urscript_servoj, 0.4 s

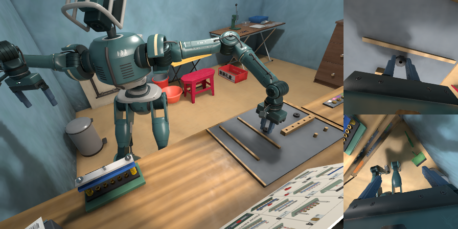R joints 129 65 -102 125 -63 100 -120, 330 -254 310, 0 0 -100, 0 -100 0, 110. L joints 71 100 -101 72 104 -62 -89, 237 694 34, 1 0 -100, -85 -53 -1, 27. Torso joints 313. Base. Camera 858 372 623, -79 -14 -60, -8 99 -13
servoj([2.2442, 1.1345, -1.7776, 2.1788, -1.1074, 1.7435, -2.0866]) # right
rq_move(0) # right
servoj([1.2329, 1.7484, -1.7620, 1.2651, 1.8124, -1.0879, -1.5617]) # left
rq_move(193) # left
set_torso([0.313])
set_base([0.000, 0.000, 0.0000])

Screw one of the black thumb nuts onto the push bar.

servoj([1.2288, 1.8159, -1.6142, 1.5207, 1.6801, -1.1919, -1.0937]) # left
rq_move(214) # left
set_base([0.000, 0.000, 0.0001])
